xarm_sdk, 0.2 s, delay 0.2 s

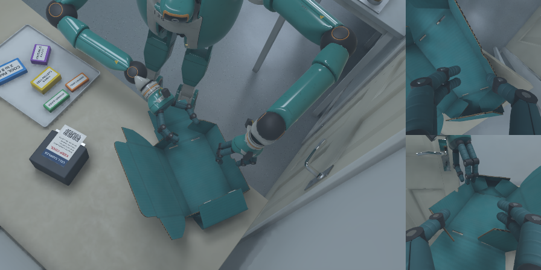R 483 186 942, 40 89 -22, 92 -40 6, 80, tips 0 -49 145, 12 48 147, -12 49 147. L 527 352 952, 10 -19 -98, -18 96 -20, 42, tips 0 30 145, 12 -29 147, -12 -29 147. Base. Camera 992 248 1963, -45 0 -89, -34 93 17
right.set_servo_cartesian([482.8, 185.9, 942.2, 163.4, -77.0, 82.7])
right.set_gripper_position(539)
right.move_thumb(0.0, -48.8, 145.4)
right.move_index(11.5, 48.0, 146.6)
right.move_middle(-11.5, 48.5, 146.6)
left.set_servo_cartesian([527.4, 352.3, 952.4, -168.4, 3.8, -168.7])
left.set_gripper_position(283)
left.move_thumb(0.0, 29.8, 145.2)
left.move_index(11.5, -29.4, 147.0)
left.move_middle(-11.5, -29.1, 146.5)
base.move(0.0, 0.0, 0.0)

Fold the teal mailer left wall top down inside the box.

right.set_servo_cartesian([482.4, 186.0, 940.6, 164.3, -77.0, 81.9])
right.set_gripper_position(534)
right.move_thumb(0.0, -48.2, 145.4)
right.move_index(11.5, 48.3, 146.6)
right.move_middle(-11.5, 47.2, 147.3)
left.set_servo_cartesian([518.5, 369.5, 951.4, -163.7, 1.0, -143.0])
left.set_gripper_position(282)
left.move_thumb(0.0, 30.1, 145.2)
left.move_index(11.5, -29.9, 146.9)
left.move_middle(-11.5, -28.9, 146.5)
base.move(0.0, 0.1, 0.0)
